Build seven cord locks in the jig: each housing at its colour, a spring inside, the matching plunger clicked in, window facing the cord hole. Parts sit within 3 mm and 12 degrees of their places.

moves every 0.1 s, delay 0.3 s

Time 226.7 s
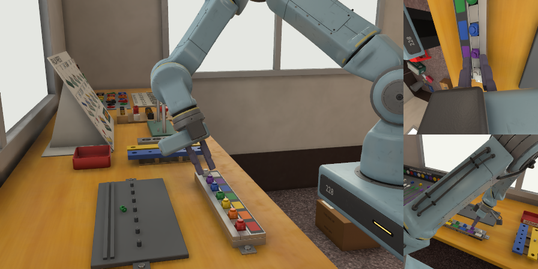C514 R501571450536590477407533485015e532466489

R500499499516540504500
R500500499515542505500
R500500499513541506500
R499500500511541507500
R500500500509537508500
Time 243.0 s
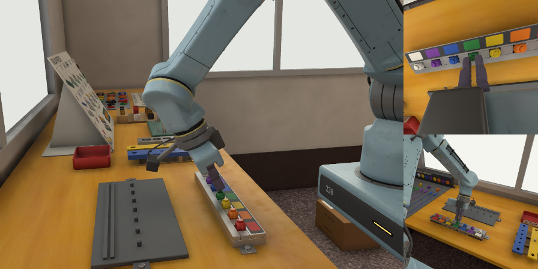C514 R505573429541591509521500402008e536469402

R500503500504500484500
R499502500504500483500
R499501500502500489500
hold
hold
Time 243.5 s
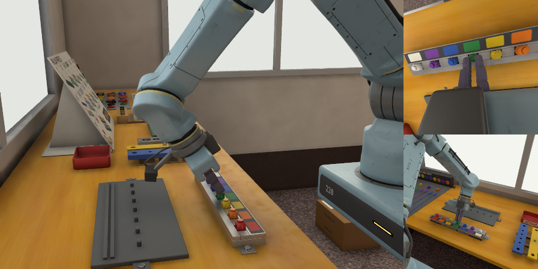C514 R505574429553584512521500402008e532475401

hold
R500500500500500500510
R500500500500500500507
hold
hold
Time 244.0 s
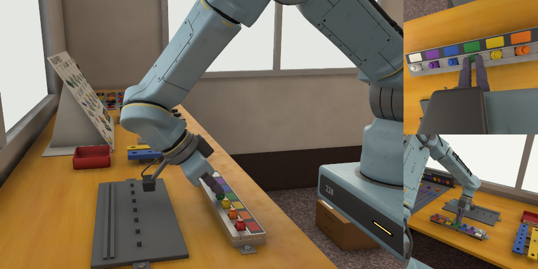C514 R505574429561578513521500402008e528478402

hold
R500496500
R500493501499498501500
R500494501492490501500
R500498500484480502500
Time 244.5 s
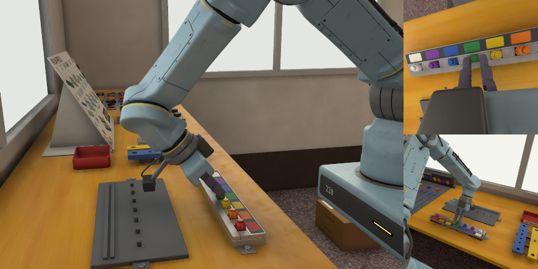C514 R505574429561578513521500402015e528478402

R500499500478472503500
R500499500475466503500
R500499500475463503500
R500499500476462504500
R500499499478462504500
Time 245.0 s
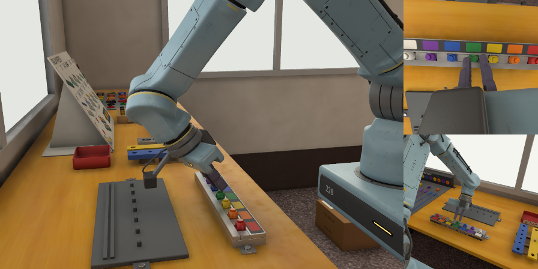C514 R505572429554584512553478418015e531469410

R500498500479460505500
R500499500481460505500
R501499500482460505500
R501499499483458505500
R501498499484458506500
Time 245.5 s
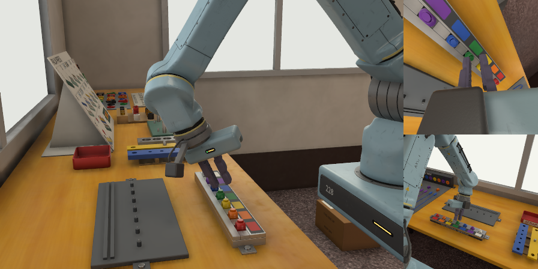C514 R505572429540591509591463481015e534461420

R500499500486458506500
R500499500488458507500
R500499499489457507500
R501499499491457507500
R501500500493456508500
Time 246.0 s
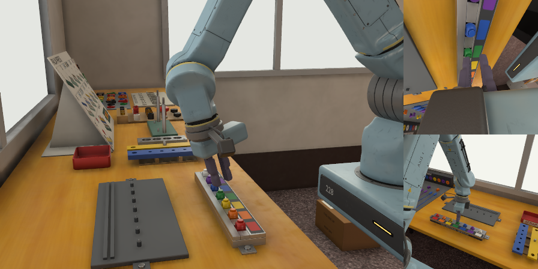C514 R505571429523597505577478560015e538454431

R501501500494457508500
R500500500495462507500
R500500500497469506500
R500500500499482504500
hold
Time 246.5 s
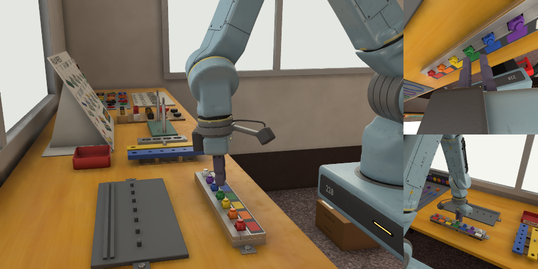C514 R505571429506600502509498600015e541450440

hold
R500500500
R500501500
R500504500
R500508500
R500510500
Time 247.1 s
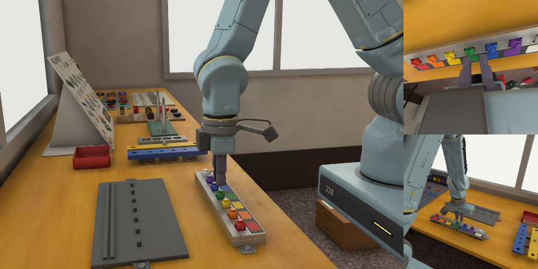C514 R505571429500600500479500598015e542449443

R500509500
R500509500
R500510500
R500504500
R501497499
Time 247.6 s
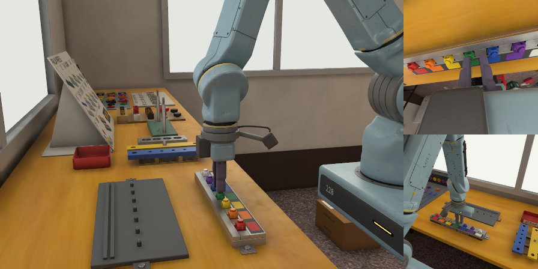C514 R505574429499600500479500598015e539451442

R501497496
R502499493
R501502495
R500504499
hold
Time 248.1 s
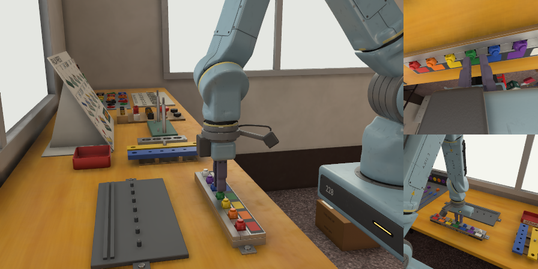C514 R505574428500600500479500598015e540450442

R500501500
R500500500500500500485
R500500500
hold
hold
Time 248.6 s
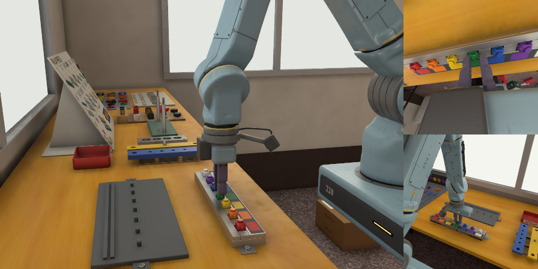C514 R506575427500600500479500598015e539451441

hold
hold
hold
R500498499
R500497499
R500498500
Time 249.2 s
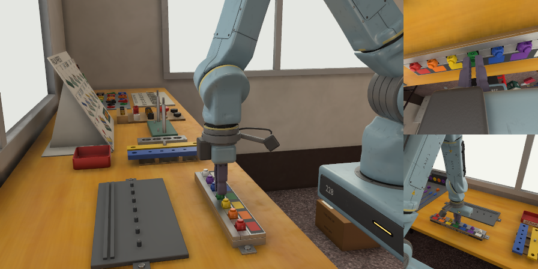C514 R506575427500600500479500598008e539451441

hold
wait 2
R500501501
R500503501
hold
R500501500500500500510
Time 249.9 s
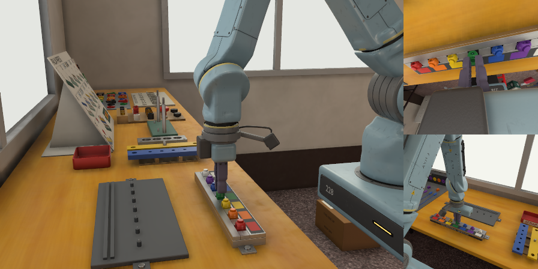C514 R506574427500600500479500598008e540451441

R500501500500500500507
hold
R500500500
R500499500
R500497500
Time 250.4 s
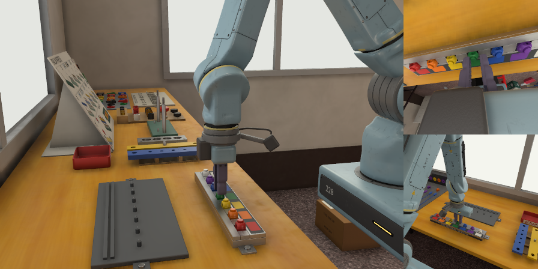C514 R505575427500600500479500598015e539451441

R500493499500500500535
R501486500e510492508
R504479501
R510470503
R515463504
R520463506
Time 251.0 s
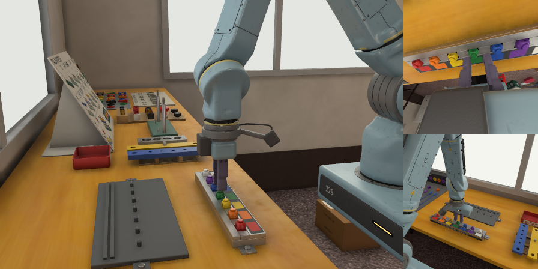C514 R506572427500600500479500598027e541449442

R521469506
R518478504
R514485504
R508494502
hold
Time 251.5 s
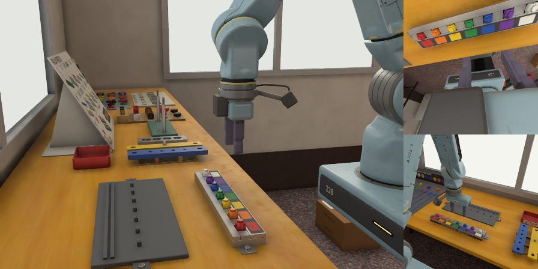C514 R514554429499600500479500598050e561438447

R500500500
hold
hold
hold
hold
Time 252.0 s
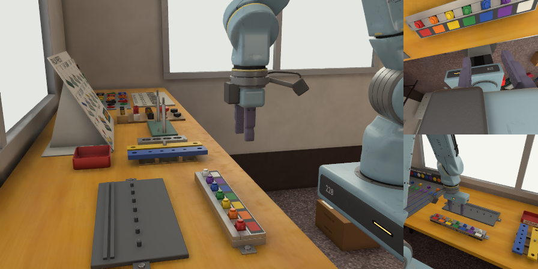C514 R518550430500600500479500598050e567436448

hold
hold
hold
hold
hold
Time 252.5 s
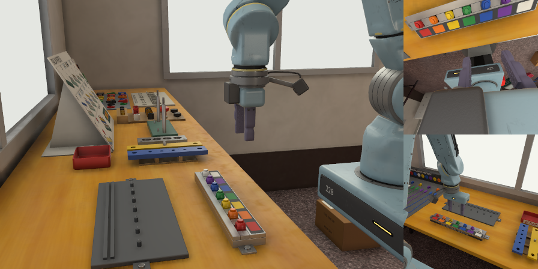C514 R518550430500600500479500598050e567436448

done
